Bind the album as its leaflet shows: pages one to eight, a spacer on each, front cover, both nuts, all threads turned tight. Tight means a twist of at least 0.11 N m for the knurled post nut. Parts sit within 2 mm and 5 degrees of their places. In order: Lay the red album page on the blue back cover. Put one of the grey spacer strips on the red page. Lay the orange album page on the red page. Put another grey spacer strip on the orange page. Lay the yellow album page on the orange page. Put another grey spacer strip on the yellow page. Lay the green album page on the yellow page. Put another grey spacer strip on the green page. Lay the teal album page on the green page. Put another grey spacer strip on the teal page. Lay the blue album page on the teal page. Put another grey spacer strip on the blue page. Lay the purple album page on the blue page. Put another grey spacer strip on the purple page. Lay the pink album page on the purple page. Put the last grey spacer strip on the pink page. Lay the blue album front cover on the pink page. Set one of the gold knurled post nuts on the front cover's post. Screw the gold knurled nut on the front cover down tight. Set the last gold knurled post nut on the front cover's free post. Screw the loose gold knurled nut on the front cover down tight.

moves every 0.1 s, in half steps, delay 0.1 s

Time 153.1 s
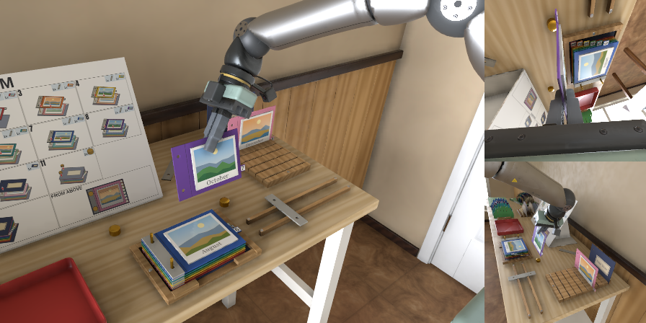C533 R491599405471578444558467425004e579523390

R495508404456500465500
R496508409458500469500
R496520428466500477500
R497534453477500484500
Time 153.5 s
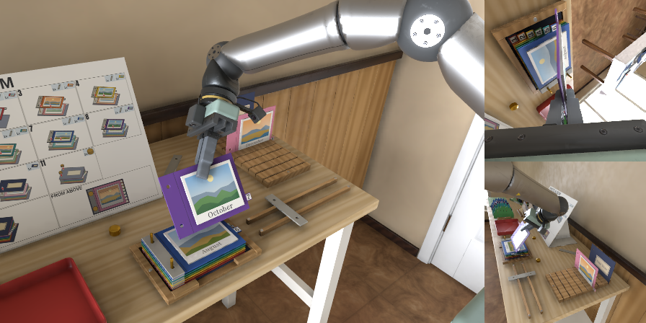C533 R490602386488562422546434441004e571533391

R500536477489500491500
R500528492
R499514498500500500500
R500506500
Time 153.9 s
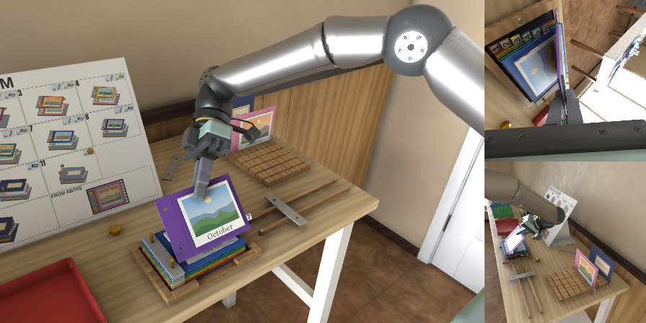C533 R490608383490558419544429444004e569537392

hold
hold
R501500502500500500540
R500500500500500500540
R500500500500500500540
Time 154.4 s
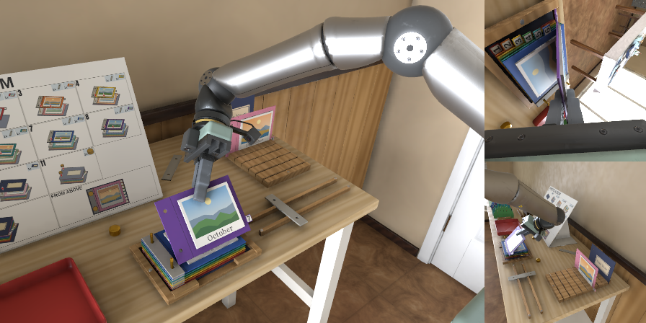C533 R490608383490558419544429444034e569537392

R500500500500500500540
R500500500500500500540
R500500500500500500526
hold
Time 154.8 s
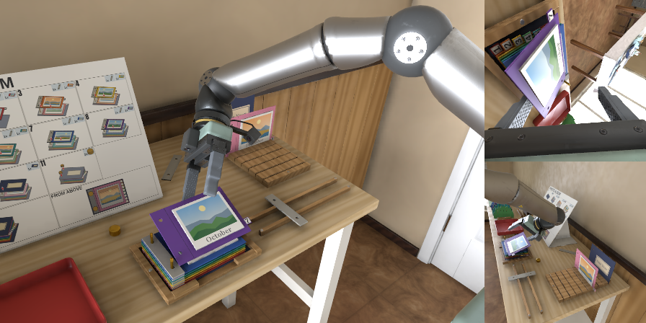C533 R490608383490558419544429444109e569537392

hold
R500502500
R499512502
R497522505
R493522510
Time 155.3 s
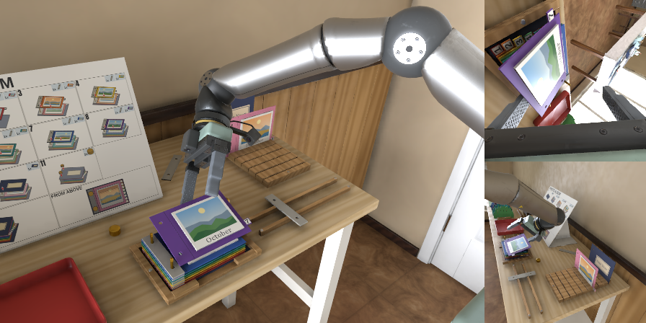C533 R490610383490558419543429444110e568539392

R487518514502500499500
R485512513515496500500
R485504506527492500500
R487500498538490501500
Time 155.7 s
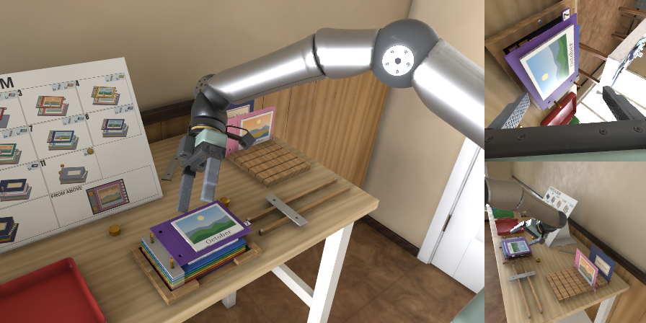C533 R487613386492564424545434440110e565541390

R491504492546490501500
R496506485550488500500
R497510484550488500500
R499514484549488502500
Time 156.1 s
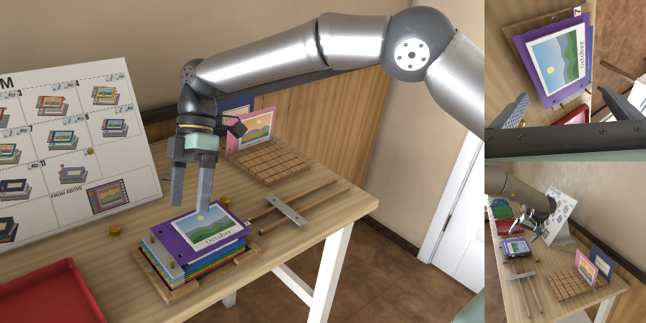C533 R485615383498586450551458425110e564532376

R501514481548488501500e501466416
R500514479548488501500e499474413
R500512479546488501500
R502508485537490500500
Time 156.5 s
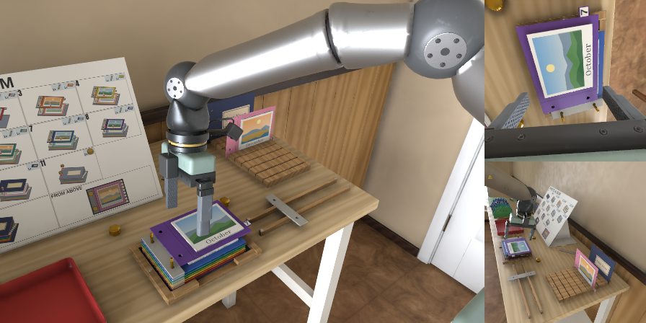C533 R485618379500599484558487420110e565526358

R501506489525494501500
R501504496513496500500
hold
hold
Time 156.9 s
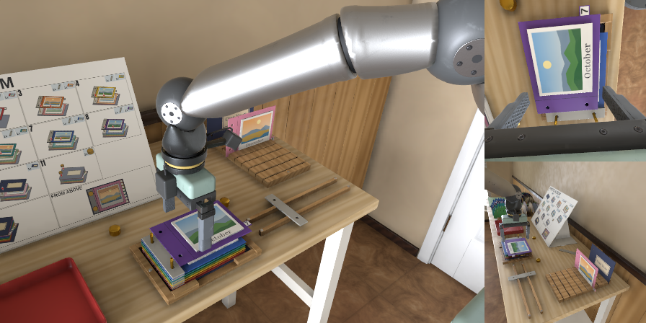C533 R486619377500600500562500421110e565525353

hold
R499512498500502500487
R499522498
R499522498
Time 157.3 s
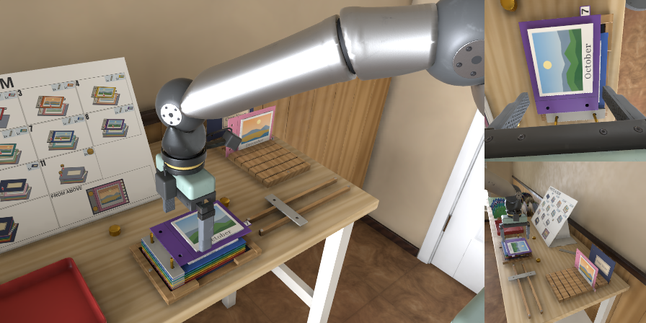C533 R486621377500600500561500421097e564526353

R500516500
hold
hold
hold
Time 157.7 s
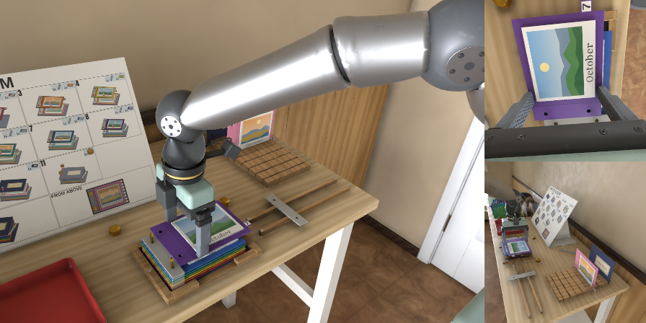C533 R486623377500600500561500421097e564527353

R500500500500500500460
R500500500500500500460
R500500500500500500460
R500500500500500500490
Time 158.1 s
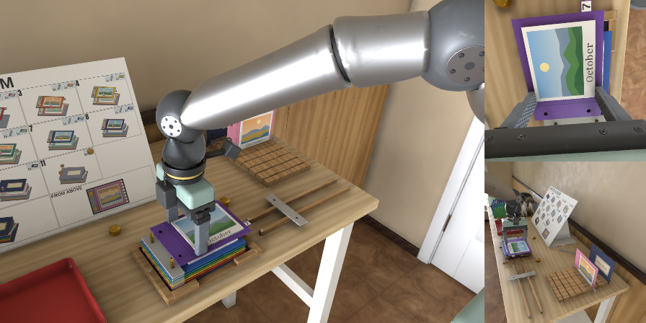C533 R486623377500600500561500421087e564527353

R500490500500500500490
R500472500500500500490
R497456490506500500500
R491450476516500497500
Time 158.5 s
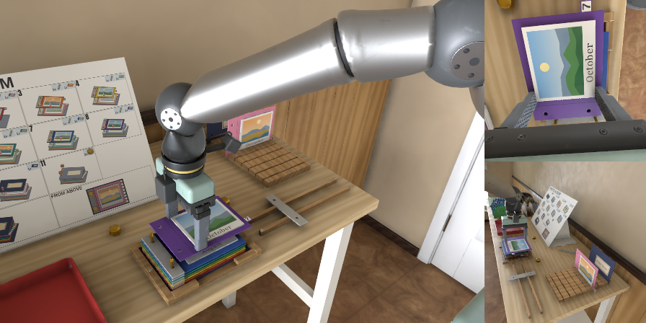C533 R485618377500600502561501421087e565524352

R487468468520500496500
R488498474516500497500
R493514483510500497500
hold
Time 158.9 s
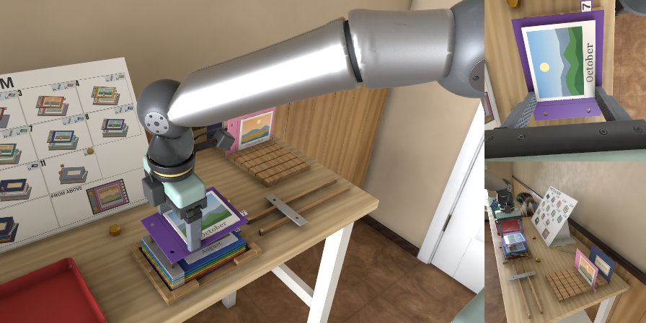C533 R483615371502599513561509422087e564526344

hold
hold
hold
R500506500
R500514500502500499500
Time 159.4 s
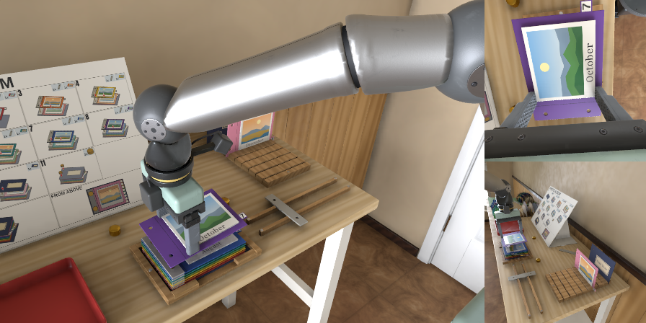C533 R483615371503599514561509422087e564526344

R500518500
R500516500
R500514500
R500514500
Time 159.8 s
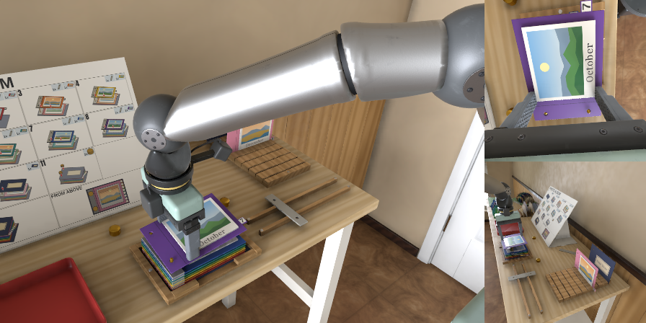C533 R483619371503599514561510422087e563528344

R500512500496500501500
R500508500492500502500
R500504500492500502500
R500504500492500500500
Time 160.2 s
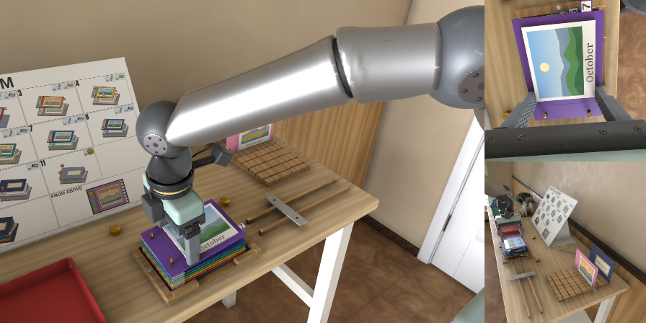C533 R483621371502599511561508421087e563528346

R500504500492500500500
R501504502494500500500
R500504500494500502500
R500506500492500502500
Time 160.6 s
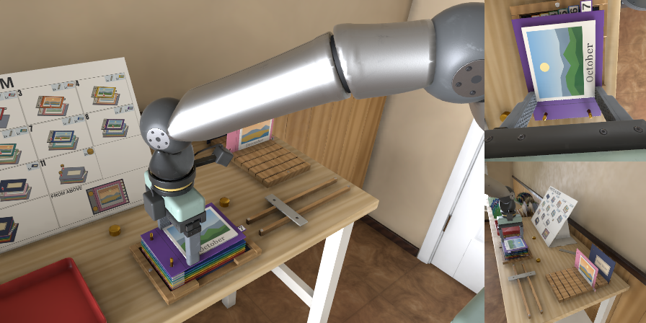C533 R483622371501600506561503421087e563528348

R501504502492500500500
R501502502494500500500
hold
hold
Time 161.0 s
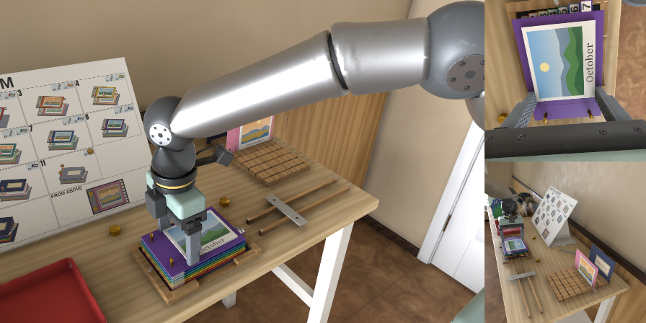C533 R483623371501600500561500421087e563528351

hold
R500500500500500500510
R500500500500500500507
hold
hold
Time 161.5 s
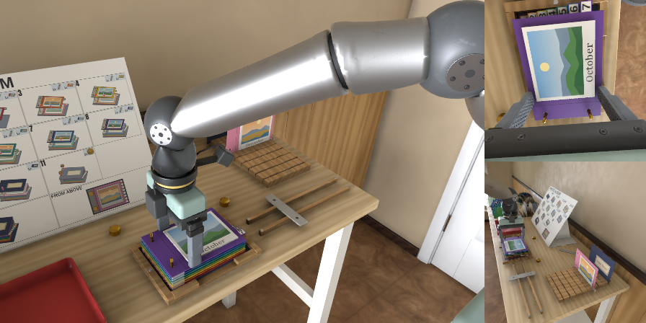C533 R483623371501600500561500421094e563528351

R502490501500502500500
R508468506500506500500
R529460521500524500500e525468493
R556468542500552500500
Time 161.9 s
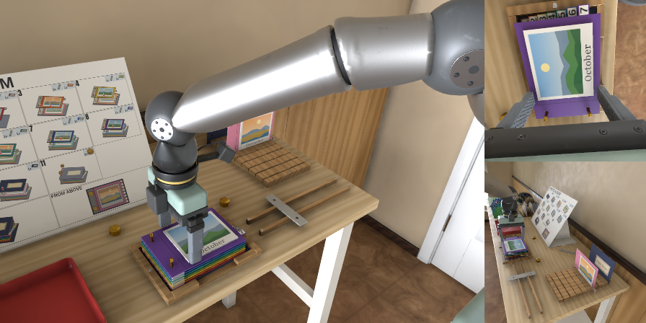C533 R485619372501600500557500418094e566524350

R576478555500570500500
R584486561500576500500
R585492563500576500500
R585494563500576500500
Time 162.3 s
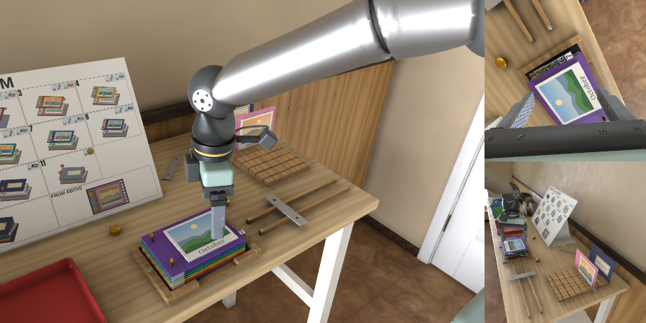C533 R504614386500600500500500400094e576513351

R585492563500576500500e533470499
R585492563500576500500
R583496563502576499500
R583502563499576498500
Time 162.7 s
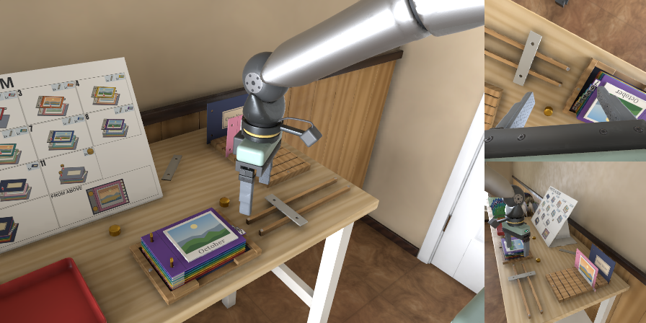C533 R523613400499600500444500417094e583507351

R566514547499562498500
R539528528500536500500
R516528512500516500500
R506514507
